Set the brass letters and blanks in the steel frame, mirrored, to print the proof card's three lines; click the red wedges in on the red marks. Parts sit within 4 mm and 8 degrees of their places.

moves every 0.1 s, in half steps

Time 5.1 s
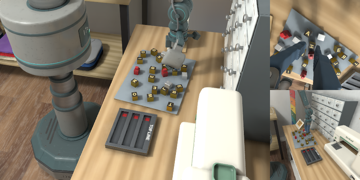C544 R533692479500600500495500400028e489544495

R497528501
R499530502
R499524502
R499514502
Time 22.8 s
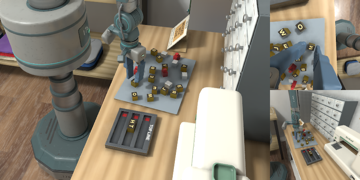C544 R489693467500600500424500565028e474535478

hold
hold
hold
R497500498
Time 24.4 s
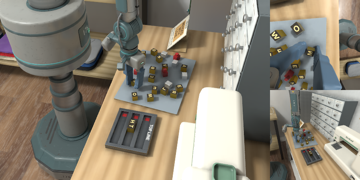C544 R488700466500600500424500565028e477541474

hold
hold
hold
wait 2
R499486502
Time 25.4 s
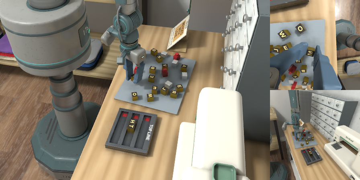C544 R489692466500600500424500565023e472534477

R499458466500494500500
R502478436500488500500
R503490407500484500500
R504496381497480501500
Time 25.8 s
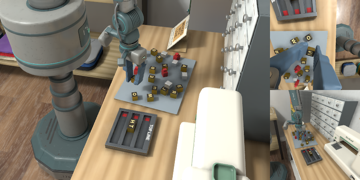C544 R489687453500600501419499559023e466532472

R503496364497478501500
R503496357497476501500
R503496354498474499500
R504496355496474499500
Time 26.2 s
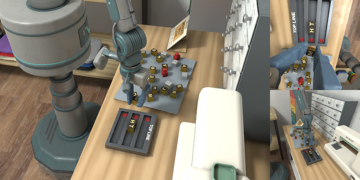C544 R491687424500600502410499544023e461539459

R505498358496476499500
R505500372497478501500
R503504393498482499500
R501512423497486498500
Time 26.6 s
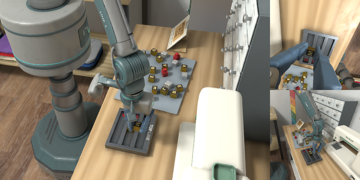C544 R492687397500600502404499529023e457551448

R501522452496492499500
R501528477497496501500
R502530494
R501522503
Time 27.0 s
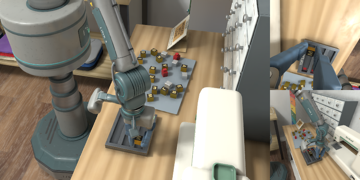C544 R493693390499600501403499525023e458559444

R499512504498500499500
hold
hold
hold
R498498503
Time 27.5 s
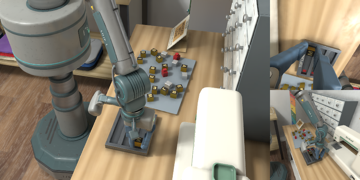C544 R493695390500600500403500525023e458560444

R496500502
R497504501
R497506501
R499508502
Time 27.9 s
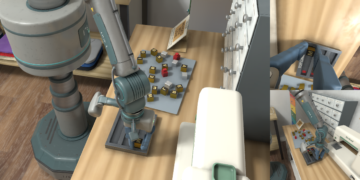C544 R493697390500600500403500525023e458561444

R497506501
R497506501
R497506501
R499508502
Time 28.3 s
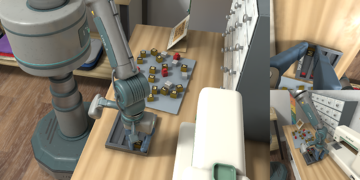C544 R493699390500600500403500525023e458563443

R499504502
hold
R499496502
hold
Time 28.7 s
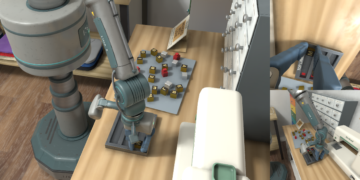C544 R493699389500600500403500525023e459563443

hold
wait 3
R496498502500500500510
R496498502500500500505
hold
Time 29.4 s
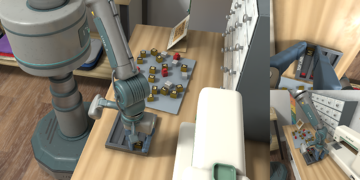C544 R493699390500600500403500525032e458563443

hold
hold
hold
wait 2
R499490502
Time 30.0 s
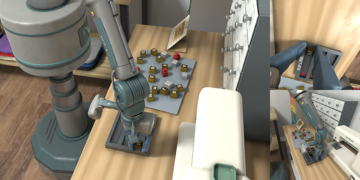C544 R493699390500600500403500525028e458563443

R499480502
R499464502
R499456504
R501460516
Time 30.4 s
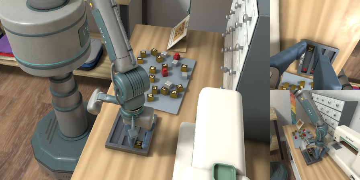C544 R493692390500600500403500525028e458558444

R506470533500502500500
R513482560500504500500
R520492584500506500500
R526498607500508500500
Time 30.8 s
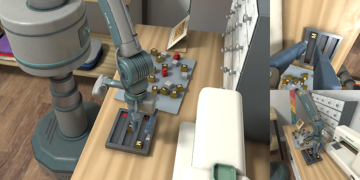C544 R496690404500600500404500528028e460551450

R530498622500508500500
R530496630501508498500
R529496631503508499500
R529498631503510499500
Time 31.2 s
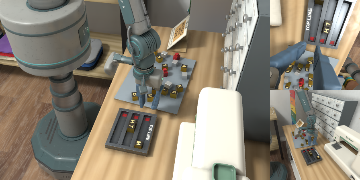C544 R502689430500600499406500534028e467543462

R532498631503510499500
R532498631501508498500
R532498631500508500500
R531498632502510501500
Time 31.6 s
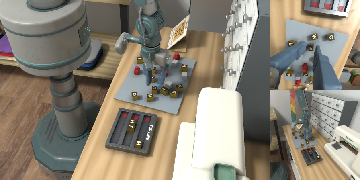C544 R508690457500600499409500540028e476538477

R532498634503510499500
R532498631503508499500
R532496631503508499500
R533498632503508499500
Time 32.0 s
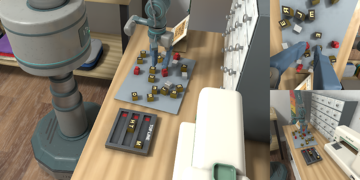C544 R515689484500600499411500547028e483536494

R532500631503508499500
R529504621503508499500
R524508606501508498500
R521512580501506498500
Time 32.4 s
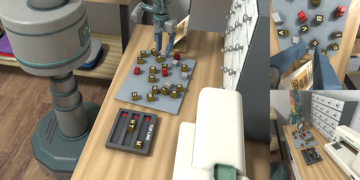C544 R520691508500600499414500552028e488536511

R514512553
R508508527503502499500
R502504511
hold
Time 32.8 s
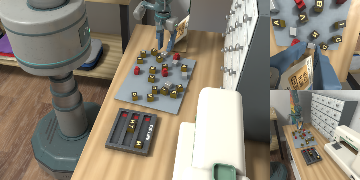C544 R521693513500600500415500553028e490538517

hold
R498498499
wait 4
R498498499
hold
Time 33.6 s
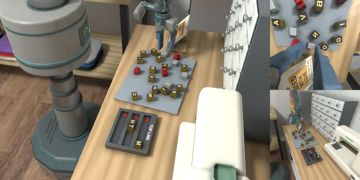C544 R521693513500600500415500553028e490538516

hold
hold
R496502492
R490506486
R492516487
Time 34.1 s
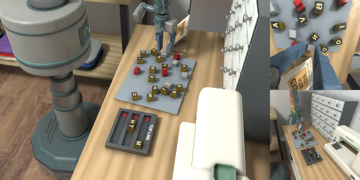C544 R520694511500600500415500553028e491539515

R495524494
R498528499
R499524502
R500516500
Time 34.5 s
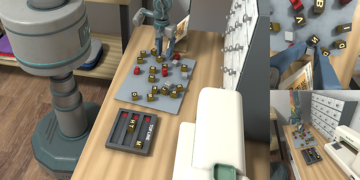C544 R520700511500600500415500553028e494544514

R500508500
R501502498
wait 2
R497498501
R497498501500500500472
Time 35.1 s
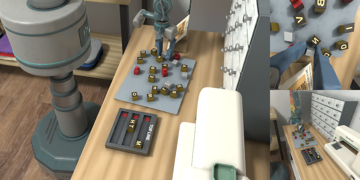C544 R521701511500600500415500553028e494545514

hold
hold
hold
hold
hold
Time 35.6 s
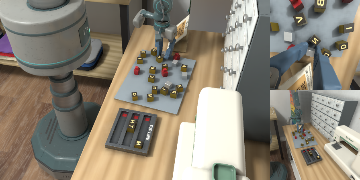C544 R521701511500600500415500553022e494545514

R497486501
R497472501
R499454502
R498444499500502500500
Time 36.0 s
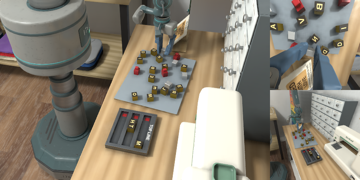C544 R521694511500600500415500553022e492541514

R495446487500512500500
R489458470500526500500
R484476445500548500500
R477492421500570500500
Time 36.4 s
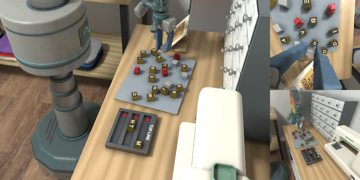C544 R518687503500600500431500573022e486534510

R469498396500590500500
R464498383500604500500
R463496378500610500500
R463498378500612500500
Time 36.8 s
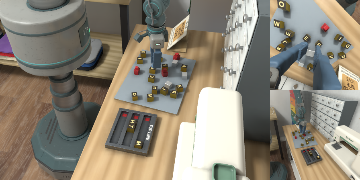C544 R512688479500600501500499600022e482534494

R463498378498612499500
R463498378497610501500
R461498379497610501500
R463498378497610501500
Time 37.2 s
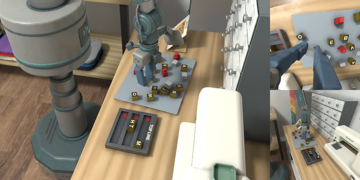C544 R505688453500600501573499568022e474536477

R463496378497610501500
R465496381497608501500
R467500393497598501500
R472504410497584501500
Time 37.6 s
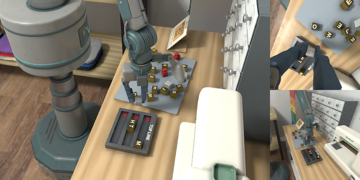C544 R498688429500600501600500500022e466540464

R481512436497560501500
R487522459497538501500
R494528481498518499500
R498528496
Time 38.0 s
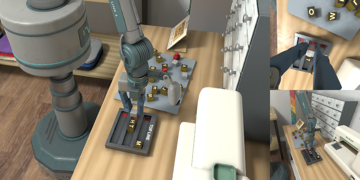C544 R496693421500600500597500475022e464545457

R499520502
R499512502
hold
R499500502
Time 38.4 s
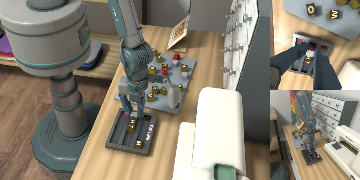C544 R496696421500600500597500476022e465548456

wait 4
R498496503
hold
hold
R501496503
hold
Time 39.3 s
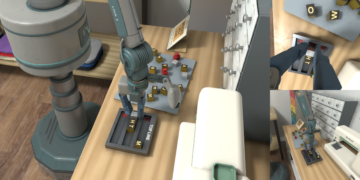C544 R496696421500600500597500476022e465548456

hold
R497498501
R496502495
R497504493
R498506496
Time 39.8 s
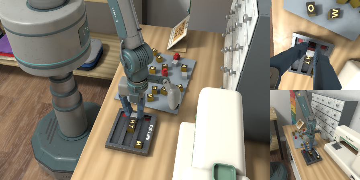C544 R496697420500600500597500476022e465549456

R497506501
R498504503
R499502502
R499504502
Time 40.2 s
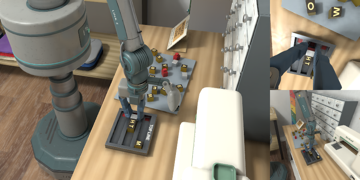C544 R496698420500600500597500476022e466550455

R499506502
R499504502
R499504502
R499498502
hold
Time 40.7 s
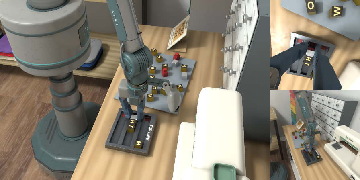C544 R496699420500600500597500476022e466551455

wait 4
R499498502500500500510
R499498502500500500505
R501496503
hold
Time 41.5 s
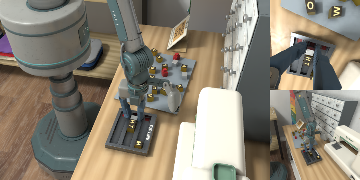C544 R496699420500600500597500476027e466551455

hold
R497498501
hold
hold
R499496502
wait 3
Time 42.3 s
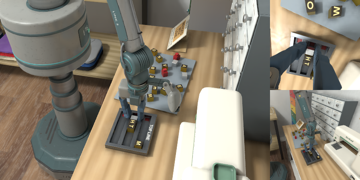C544 R496699420500600500597500476027e466551455

R499490502
R499480502
R499466502
R498458506
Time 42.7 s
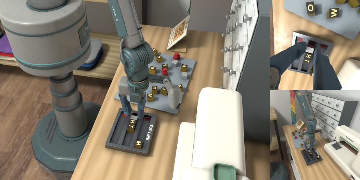C544 R496694420500600500597500476027e465548456

R499460519500498500500
R502470536
R504484566500496500500
R506492594500492500500
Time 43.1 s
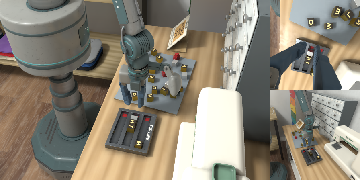C544 R497690430500600500598500478028e465541461

R509496622500490500500
R510498638500490500500
R510498645500490500500
R509498647502490501500
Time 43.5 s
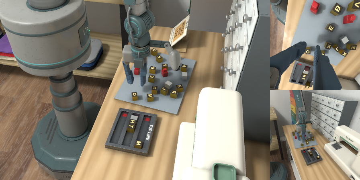C544 R499689458500600499599500486028e472535475

R508500648502490501500
R509502647502490501500
R510504635503490499500
R508508619503490499500
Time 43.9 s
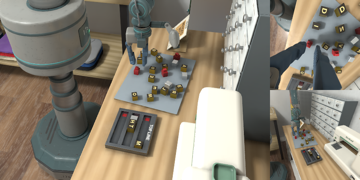C544 R500690487500600499600500493027e480533493

R504512590
R503512560500496500500
R501508530
R501504513
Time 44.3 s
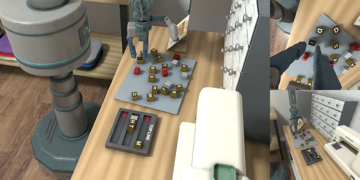C544 R501692498500600499600500495027e485534502

hold
hold
hold
hold
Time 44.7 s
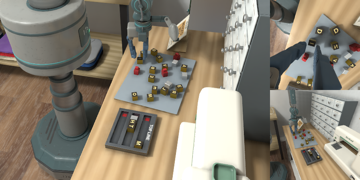C544 R501693498500600499600500495027e485534503

hold
R497500501
hold
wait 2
R497510501
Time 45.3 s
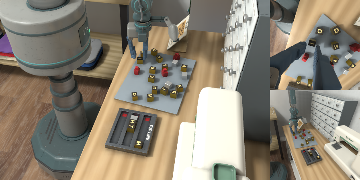C544 R501693498500600499600500495027e485535502

R497524501
R498530499
R500524500501500498500
R496514502
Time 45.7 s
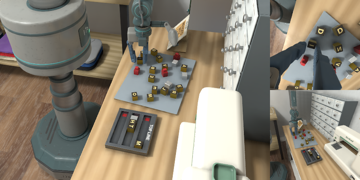C544 R501699498500600500600500495027e488540501

R496506502
R496502502
R497500501
hold
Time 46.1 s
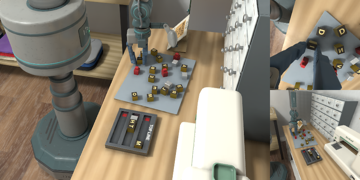C544 R500700498500600500600500495027e489541501

hold
R499498502500500500472
hold
hold
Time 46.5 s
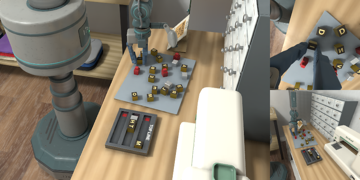C544 R500700498500600500600500495023e489541501

hold
hold
hold
R497486501
R497472501
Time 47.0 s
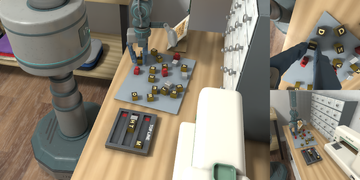C544 R500698498500600500600500495023e489540501

R497454501
R498442499
R497446486
R494458469500502500500
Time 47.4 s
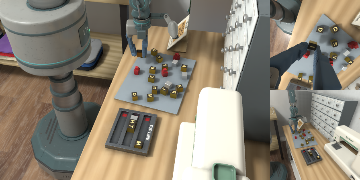C544 R500688496500600500600500495023e482531502

R490476440500504500500
R488490414500506500500
R487498387500506500500
R483498372497508501500
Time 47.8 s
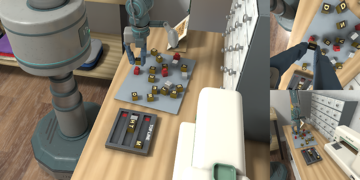C544 R498686476500600501600500491023e476530490

R482498364497508501500
R482496364497508501500
R482496364497508501500
R483496365497508501500
